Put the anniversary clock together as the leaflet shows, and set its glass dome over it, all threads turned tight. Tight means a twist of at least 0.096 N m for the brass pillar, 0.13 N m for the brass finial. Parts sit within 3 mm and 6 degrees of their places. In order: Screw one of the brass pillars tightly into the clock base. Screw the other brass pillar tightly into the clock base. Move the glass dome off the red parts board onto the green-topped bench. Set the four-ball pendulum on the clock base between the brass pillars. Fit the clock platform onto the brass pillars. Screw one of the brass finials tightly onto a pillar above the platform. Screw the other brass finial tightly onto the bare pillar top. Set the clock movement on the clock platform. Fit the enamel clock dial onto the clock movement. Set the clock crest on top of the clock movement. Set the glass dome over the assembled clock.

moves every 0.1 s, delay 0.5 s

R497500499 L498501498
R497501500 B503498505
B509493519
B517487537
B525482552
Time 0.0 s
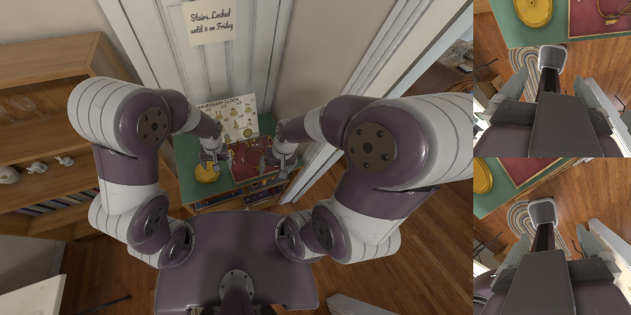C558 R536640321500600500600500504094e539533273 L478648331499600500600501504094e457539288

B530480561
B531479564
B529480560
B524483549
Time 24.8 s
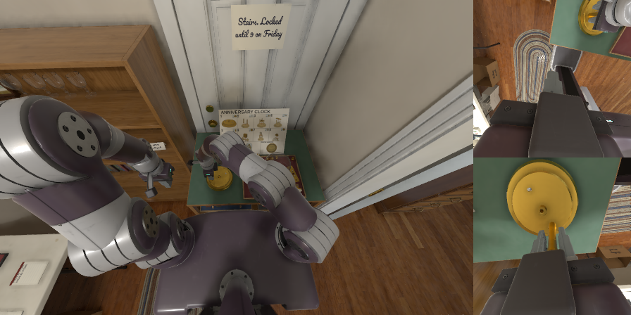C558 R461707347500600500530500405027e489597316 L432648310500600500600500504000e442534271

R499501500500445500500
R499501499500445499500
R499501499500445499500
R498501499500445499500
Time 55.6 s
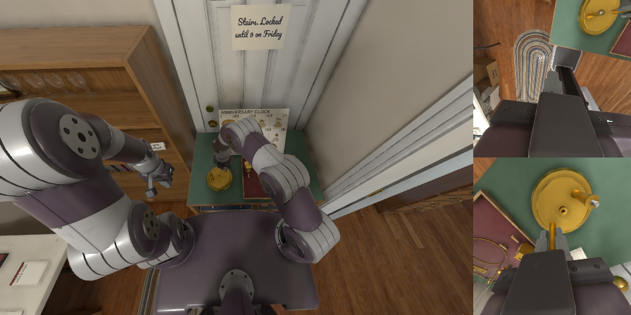C558 R480701355499600500406500534017e501588321 L432648310500600500600500504000e442535271

R499506499
R499506499
R499506500
R499507499
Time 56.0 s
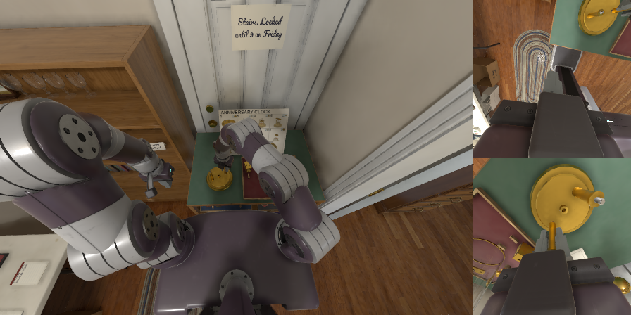C558 R481703356499600500406500534017e501590322 L432648310500600500600500504000e442535271

R499506499
R499506499500500499500
R500507498
R499500499500500500500
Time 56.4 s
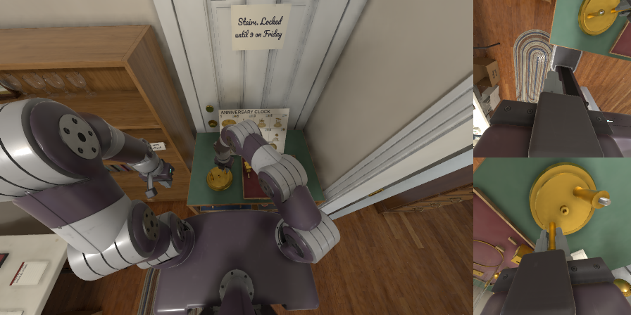C558 R481706356499600500406499534017e501592323 L432648310500600500600500504000e443535271

hold
R499500499 L497501499
hold
hold
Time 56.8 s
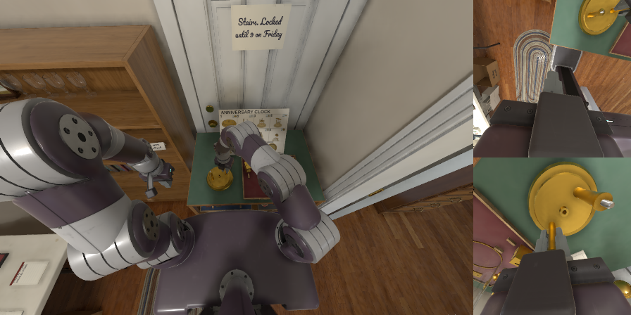C558 R481707357500600500406500534017e501593323 L432648310500600500600500504000e443535271

hold
R499500499500522500500
R499500499500544500500
R499500499500552500500
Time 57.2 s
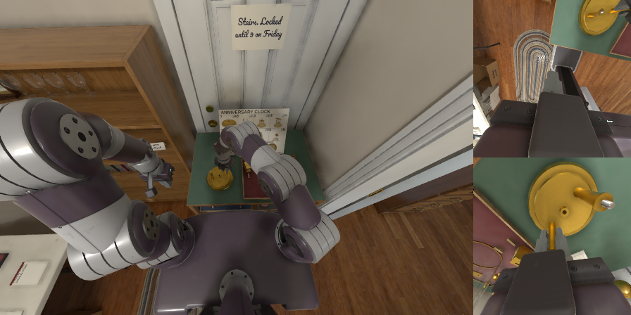C558 R481707356500600500406500534017e501593323 L432648310500600500600500504000e443535270

R499500499500552500500
R499500499500552500500
R499500499500550501500
R499500499500538501500
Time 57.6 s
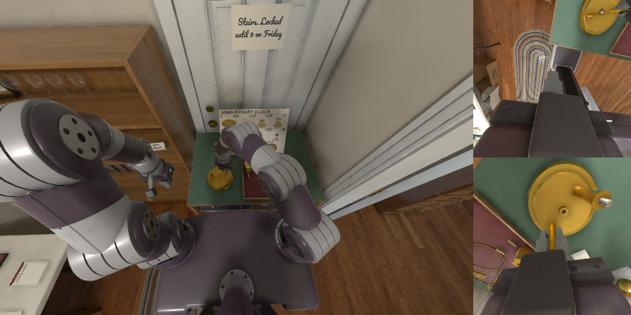C558 R481707356500600500416500554017e501593323 L432648309500600500600500504000e443535270

R499500499500525500500
R498500499500518500500
R498500499500517500500
R498500499500517500500
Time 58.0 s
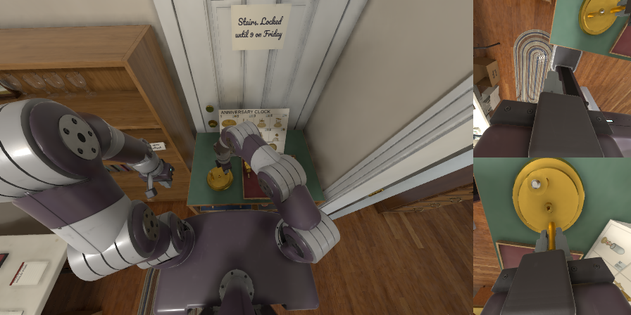C558 R481707356500600500478500597017e501593323 L432648309500600500600500504000e443535270

R498500499500519500500
R498500499500532500500
R499500499500545500500
R499500499500551501500
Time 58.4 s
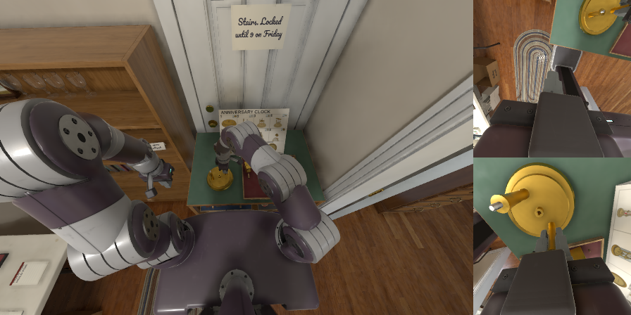C558 R481707356500600500516500599017e501593322 L432648309500600500600500504000e443535270

R498500499500552501500
R498500499500552500500
R499500499500552500500
R499500499500552501500
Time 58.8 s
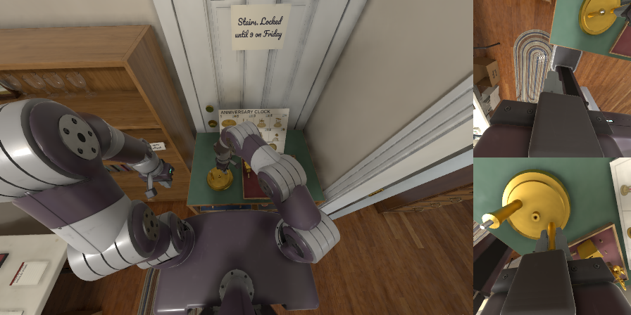C558 R481707356500600500553500585017e501593322 L432648309500600500600500504000e442535270

R498500499500550501500
R498500499500538500500
R499500499500526500500
R499500499500519500500
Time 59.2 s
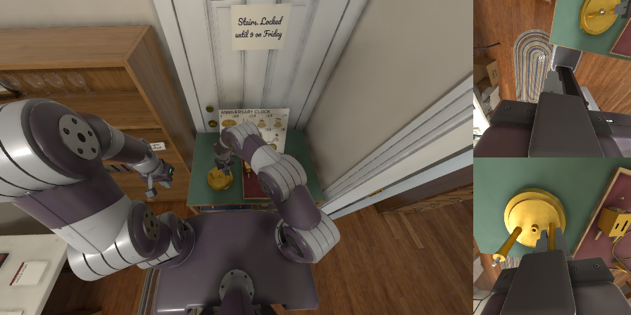C558 R481707356500600500597500524017e501593322 L432648309500600500600500504000e442535270

R499500499500517500500
R498500499500517500500
R498500499500520500500
R498500499500531500500
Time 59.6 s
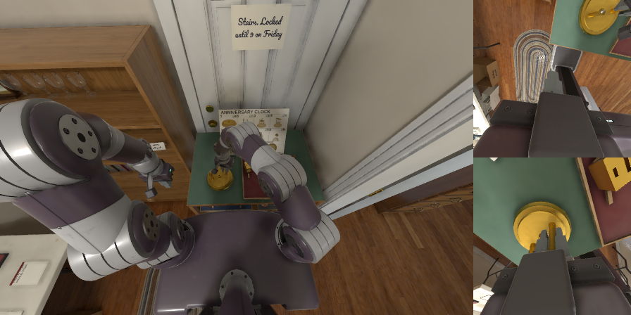C558 R481707356500600500592500461017e501593322 L432648309500600500600500504000e442535270

R498500499500544500500
R499501499501551500500
R499501499501552500500
R498500499500552500500
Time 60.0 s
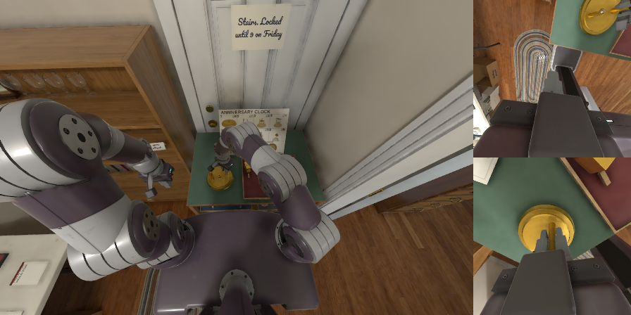C558 R481707356500600500581500441017e501593322 L432648309500600500600500504000e443535270

R498500499500552501500
R499500499501552500500
R499500499500549500500
R498500499500531500500
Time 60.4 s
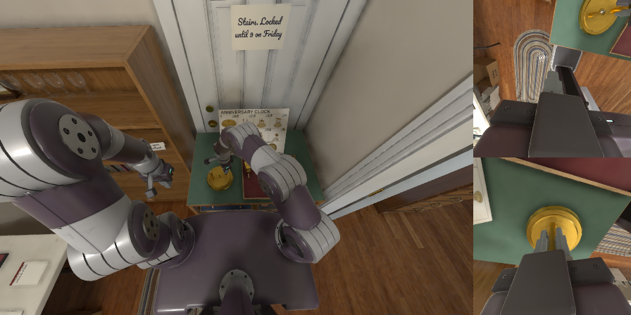C558 R481707356500600500534500406017e501594322 L432648309500600500600500504000e442535270

hold
hold
R498500499500500500500
R498501499500500500510
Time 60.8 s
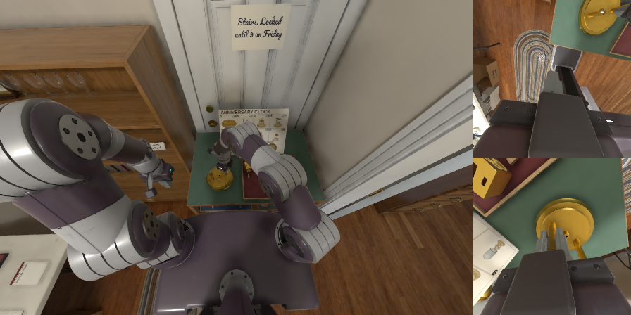C558 R481707356500600500458500409017e501594322 L432648309500600500600500504000e442535270

hold
R499501499
hold
R499501499500497500500
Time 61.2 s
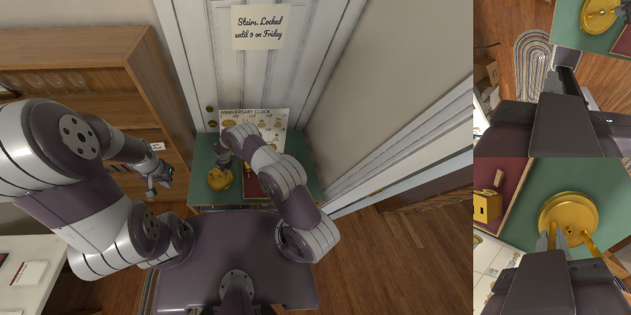C558 R481707356500600500435500424017e501594322 L432648309500600500600500504000e442535270

R499501499500478500500
R499500499500457499500
R499500499500446499500
R498501499500445500500
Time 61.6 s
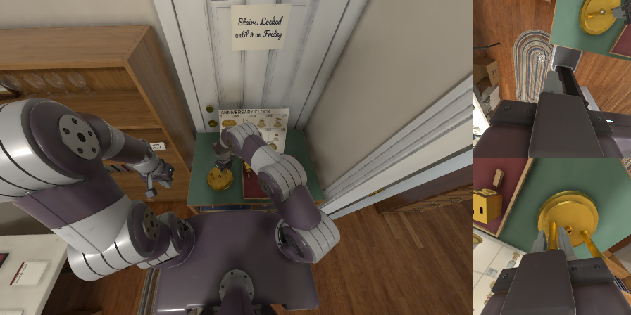C558 R481707356500600500435500424027e501594322 L432648310500600500600500504000e443535271

R498501499500445500500
R499501499500445500500
R499501500500445500500
R499501500500445500500
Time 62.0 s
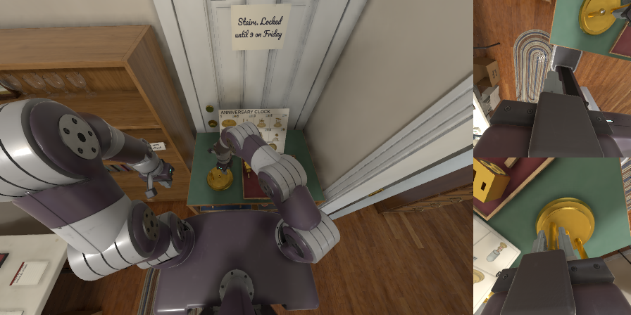C558 R481707356500600500472500404027e501594322 L432648310500600500600500504000e442535270

R498500499500445499500
R498500499500444499500
R498501499500444500500
R499501499500445500500
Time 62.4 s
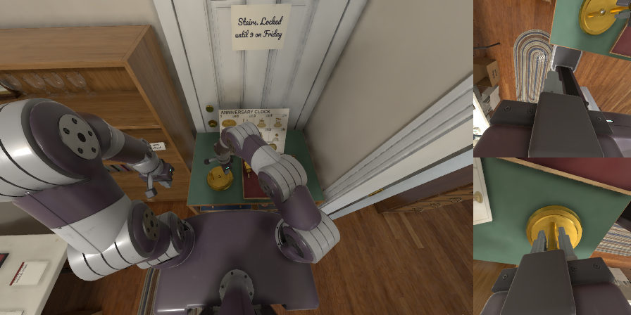C558 R481707356500600500551500414027e501593322 L432648310500600500600500504000e443535271

R499501499500446499500
R499501499500445499500
R498501499500445499500
R499500499500445500500
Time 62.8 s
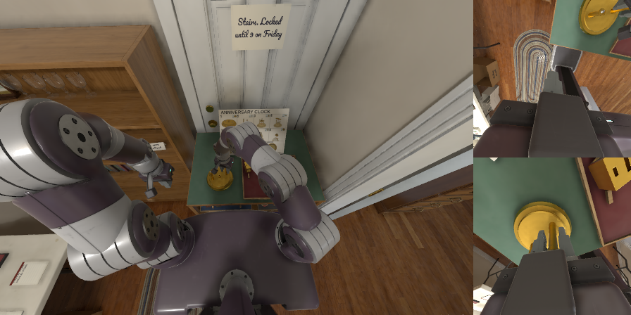C558 R481707356500600500598500479027e501593322 L432648310500600500600500504000e443535271

R499500499500445500500
R499501500500445499500
R498501500500445499500
R498501499500445500500
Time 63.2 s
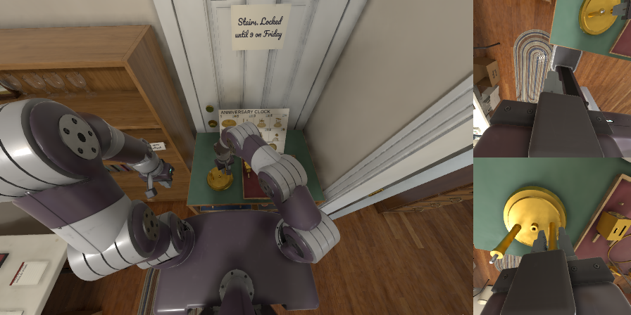C558 R481707356500600500576500565027e501594322 L432648310500600500600500504000e442535270

R499501499500445500500
R499501499500445500500
R499501499500445500500
R499501499501445500500
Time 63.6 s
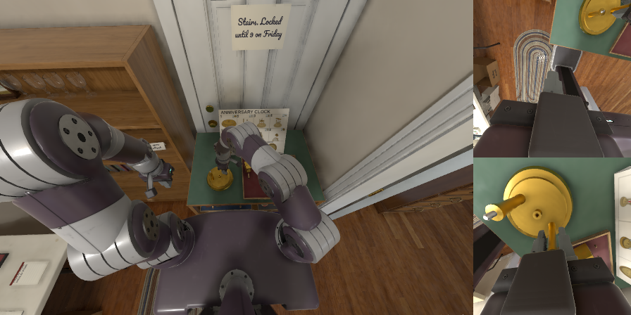C558 R481707356500600500504500600027e501594322 L432648310500600500600500504000e442535271

R499500499501445499500
R498500499500449499500
R498501500500468500500
R498501500500488500500
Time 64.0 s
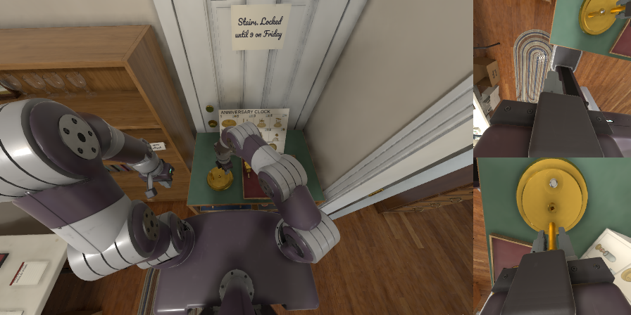C558 R481707356500600499430500571027e501594322 L432648310500600500600500504000e443535271

R499501499
R499501499500500500481
hold
hold
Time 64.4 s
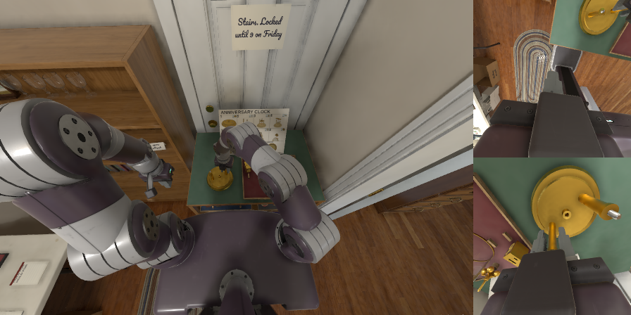C558 R481707356500600500401500511027e501594322 L432648310500600500600500504000e443535271

hold
R498500499500504500500
R498500499500523500500
R498500499500543500500
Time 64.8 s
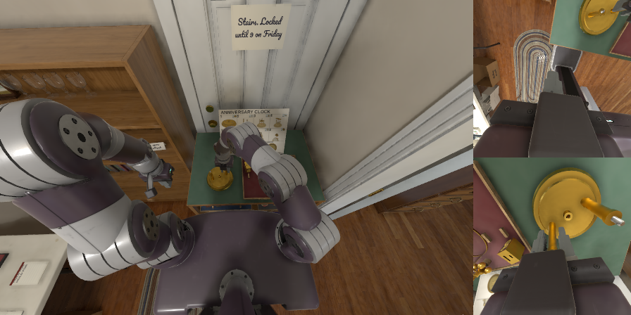C558 R481707356500600500400500509017e501594322 L432648310500600500600500504000e443535270

R498500499500553500500
R498500499500555500500
R498500499500555500500
R498500499500555500500
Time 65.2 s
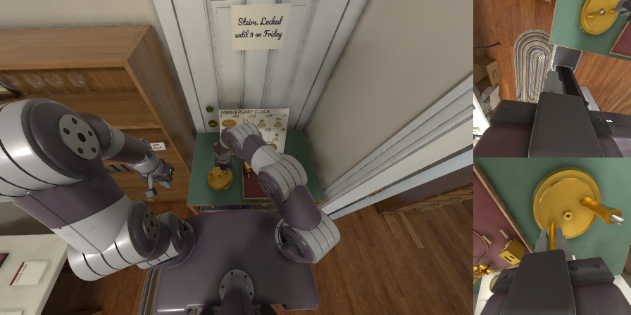C558 R481707356500600500401500515017e501594322 L432648310500600500600500504000e442535270

R498501499500555500500
R498501499500555500500
R498500499500555500500
R498500499500555500500
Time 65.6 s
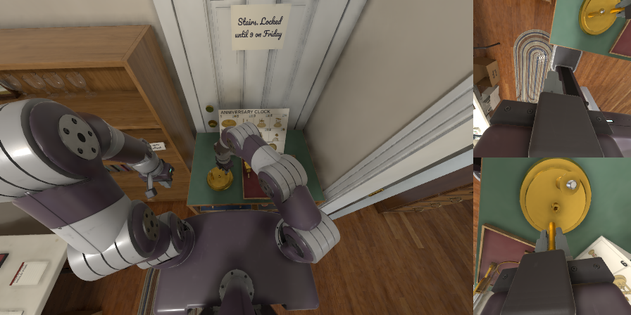C558 R481707356500600500448500586017e501594322 L432648309500600500600500504000e442535270

R498500499500555500500
R498500499500555500500
R498501499500555500500
R498501499500555500500
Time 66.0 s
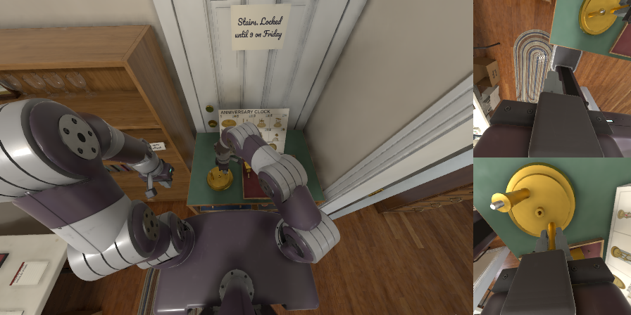C558 R481707356500600500528500596017e501594322 L432648309500600500600500504000e442535270

R498500499500555500500
R498500499500555500500
R498500499500555500500
R498500499500553500500
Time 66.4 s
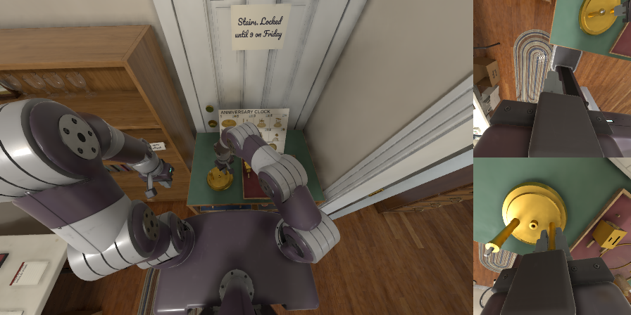C558 R481707356500600500589500545017e501594322 L432648309500600500600500504000e442535270

R498500499500540500500
R498501499500526500500
R498500500500519500500
R498500500501518500500
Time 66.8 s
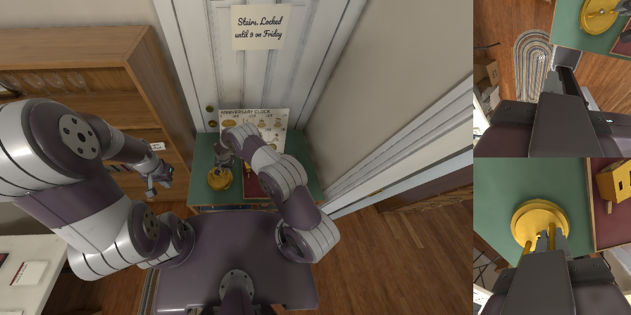C558 R481707356500600500594500466017e501594322 L432648309500600500600500504000e442535270

R498500499501518500500
R498500499500521500500
R499501499500533500500
R499500499500547500500
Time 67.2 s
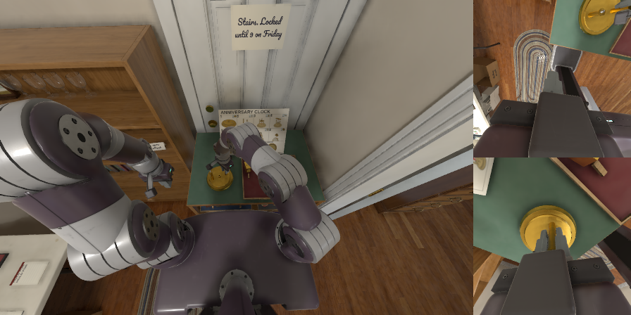C558 R481707356500600500571500430017e501594322 L432648309500600500600500504000e442535270

R499500499500553500500e507496507 Le505500499
R499500499500555500500
R498500499500555500500
R498500499500551500500
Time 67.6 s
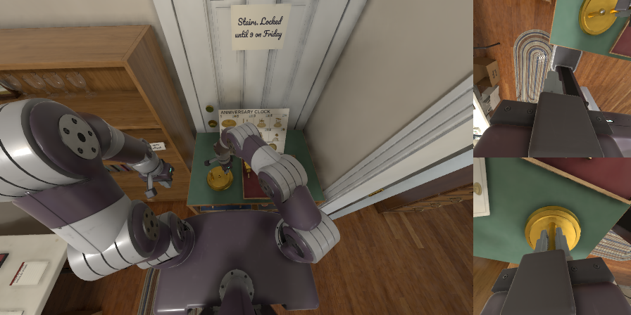C558 R481707356500600500538500408017e501594322 L432648309500600500600500504000e442535270

R499500499500533500500
hold
hold
hold
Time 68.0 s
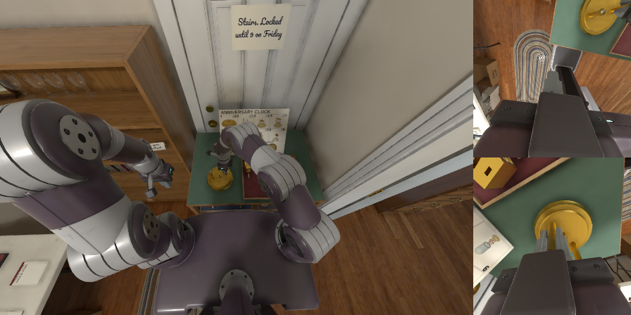C558 R481707356500600500470500405017e501594323 L432648309500600500600500504000e443535270

R498500499500500500510
hold
R499501499500496500500
R499501499500477500500
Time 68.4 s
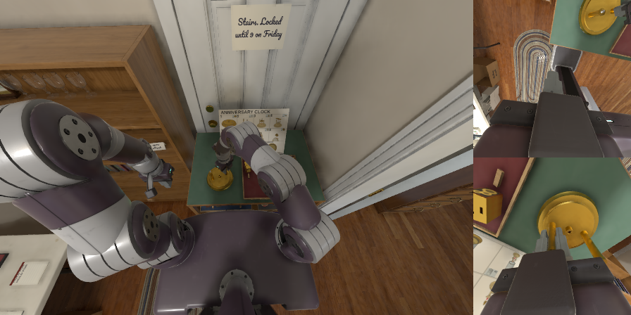C558 R481707356500600500435500424017e501594323 L432648309500600500600500504000e443535270

R499501499500457500500
R498501500500447499500
R498501499500445499500
R499501499500445500500
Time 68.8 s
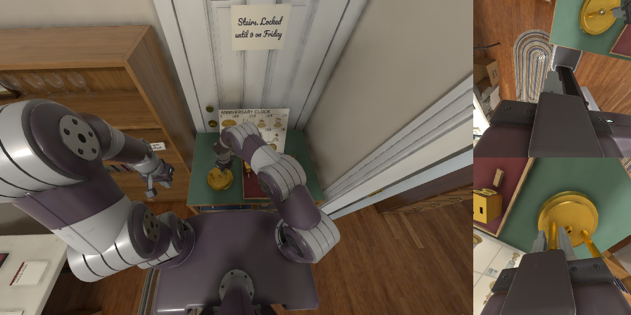C558 R481707356500600500437500422027e501594323 L432648310500600500600500504000e443535270

R499501499500445500500
R499501499500445500500
R498500499500445500500
R498500499500445500500
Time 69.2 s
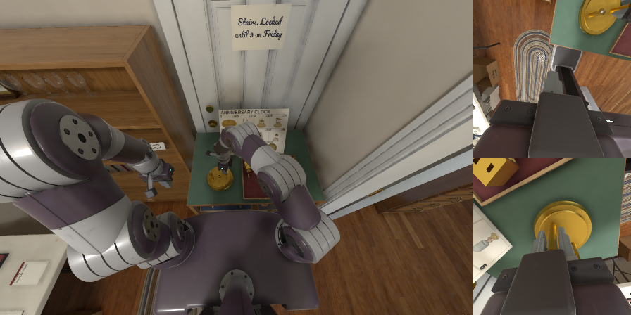C558 R481707356501600500503500400027e500594323 L432648310500600500600500504000e443535270

R499501499500445500500
R499501499500445499500
R499501499500445499500
R498501499500445500500
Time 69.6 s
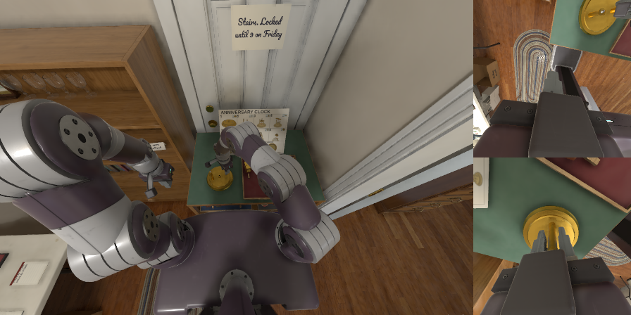C558 R481707356500600500575500434027e501593323 L432648310500600500600500504000e443535270

R499501499500446500500
R499501500500445499500
R499501500500445499500
R498501499500445500500
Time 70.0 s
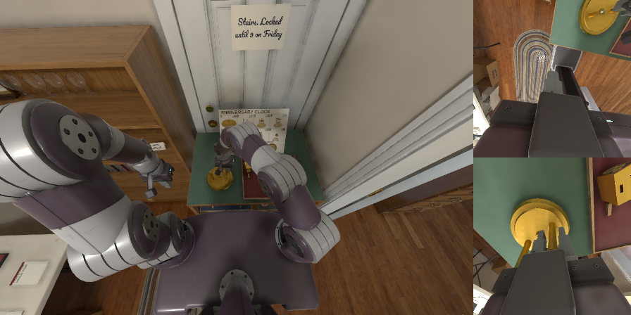C558 R481707356500600500600500500027e501593323 L432648310500600500600500504000e443535270

R499501499500448500500
R499501499500460499500
R499500499500474499500
R498500499500480500500
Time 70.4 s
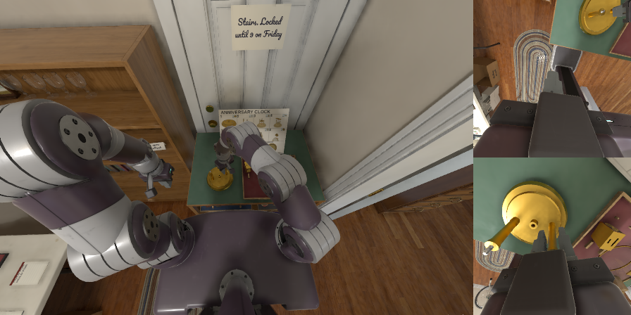C558 R481707356500600500561500580027e501594323 L432648310500600500600500504000e443535270

R498501499500482500500
R499501499500482500500
R499501499500480500500
R499501499500467500500
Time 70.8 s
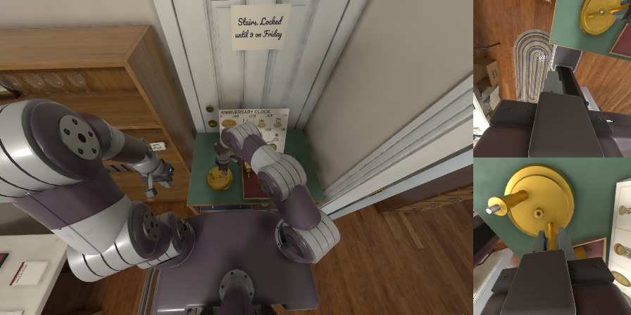C558 R481707356500600500508500600027e501594323 L432648310500600500600500504000e443535270

R499501499500453500500
R499500499501447500500
R498500499501445500500
R498501499500445499500
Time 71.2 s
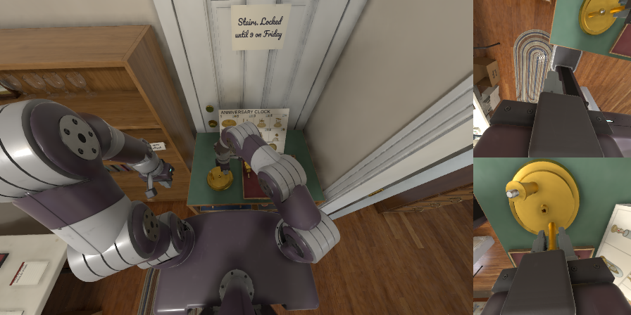C558 R481707356500600499476500597027e501594323 L432648310500600500600500504000e443535270

R498501500500449499500
R499501500500468500500
R499501499500488500500
hold
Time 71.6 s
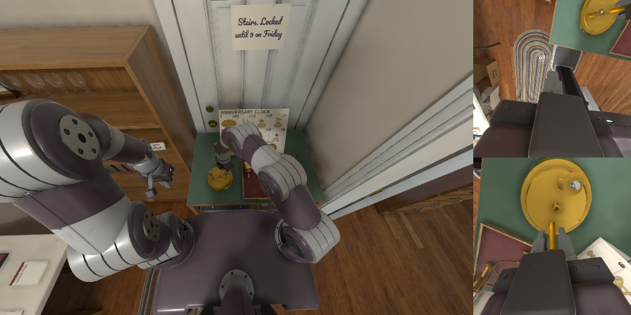C558 R481707356500600500416500555027e501593322 L432648310500600500600500504000e443535270

R498501499500500500481
hold
hold
hold
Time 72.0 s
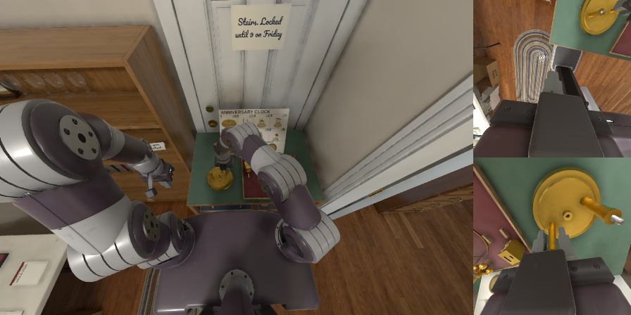C558 R481707356500600500400500509027e501594323 L432648310500600500600500504000e443535270

R498501499500504500500
R498501499500523500500
R498501499500544500500
R498501499500554500500
R498501499500555500500
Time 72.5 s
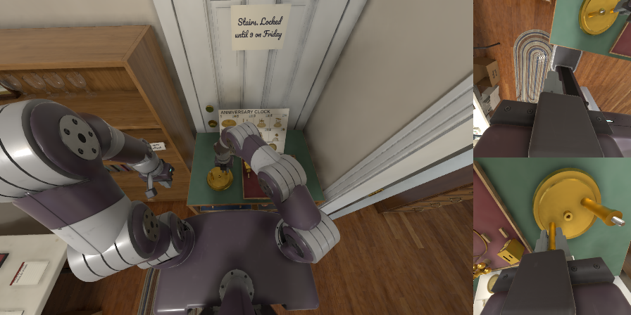C558 R481707356500600500400500509017e501594323 L432648310500600500600500504000e442535271

R499501499500554500500
R499501499500554500500
R499501499500555500500
R498501499500555500500
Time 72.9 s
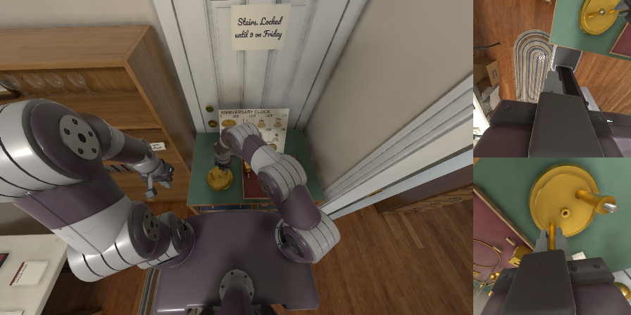C558 R481707356500600500409500541017e501594323 L432648310500600500600500504000e442535270

R498501499500556500500
R499501499500553500500
R498501499500540500500
R498501499500526500500
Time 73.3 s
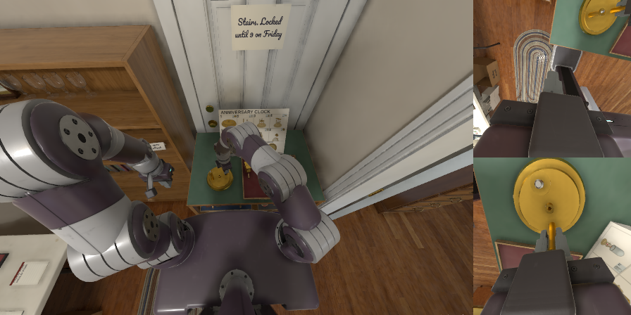C558 R481707356500600500477500597017e501594323 L432648310500600500600500504000e443535270

R498501499500519500500
R499501499500518500500
R499501499500518500500
R498501499500521500500
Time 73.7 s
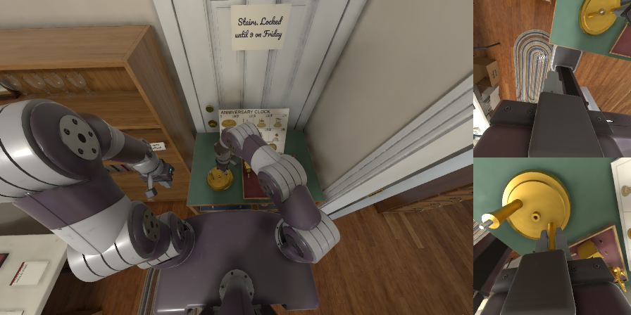C558 R481707356500600500546500589017e501594322 L432648310500600500600500504000e442535270

R498501499500533500500
R498501499500547500500
R498501499500554500500
R498501499500555500500
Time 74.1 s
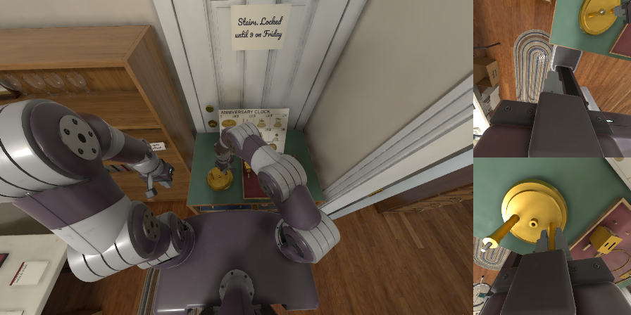C558 R481707356500600500573500569017e501594322 L432648310500600500600500504000e442535270

R498501499500555500500
R498501499500555500500
R498501499501555500500
R498501499501555500500
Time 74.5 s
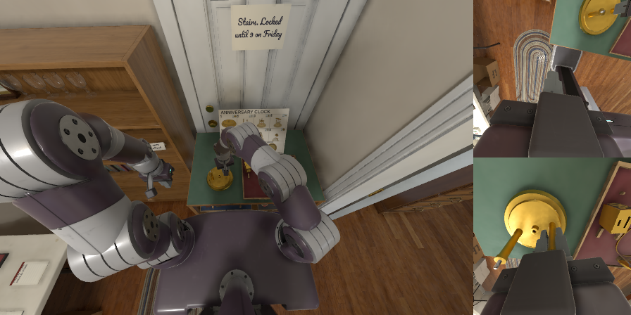C558 R481707356500600500596500526017e501594322 L432648310500600500600500504000e442535270

R498501499500554500500
R498501499500555501500
R498501499501555500500
R499501499500553500500
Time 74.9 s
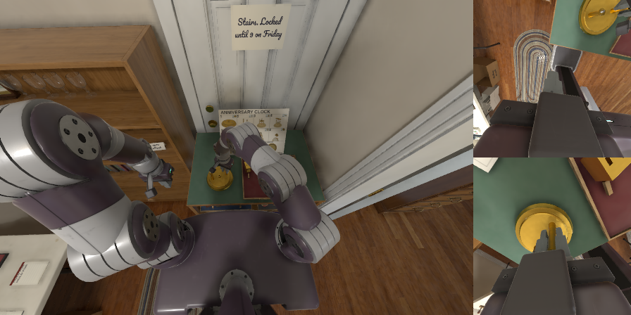C558 R481707356500600500585500447017e501594322 L432648310500600500600500504000e442535270

R498501499500540500500
R498501499500526500500
R499501499500519500500
R499501499500518499500
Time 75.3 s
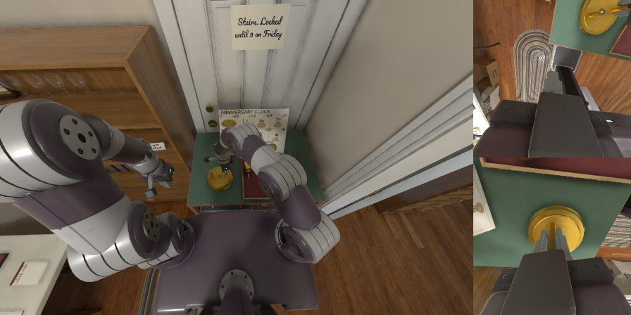C558 R481708356500600500520500402017e501594322 L432648309500600500600500504000e442535270

R499501499500518499500
R498501499500517500500
R498501499501511500500
hold
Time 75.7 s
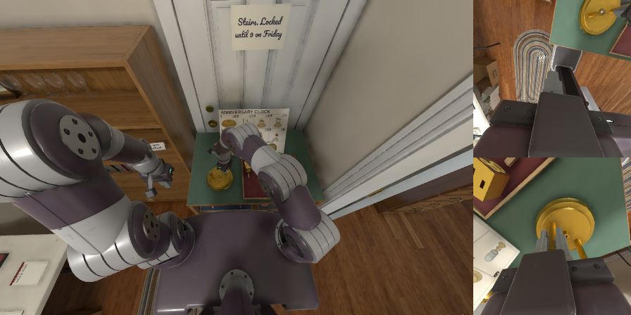C558 R481708356500600500461500408017e501594322 L432648310500600500600500504000e442535270

hold
hold
R499501499500500500510
hold
